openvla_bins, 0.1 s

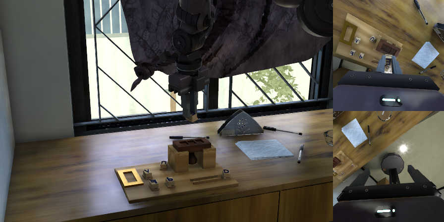R 537 -189 996, 1 96 28, 97 6 -23, 110. L 65 1 1096, 5 89 46, 75 -33 57, 17. Base. Camera 491, -1 -96 -28

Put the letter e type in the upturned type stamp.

128 128 128 128 128 128 255 125 137 133 129 150 133 0 128 128 128
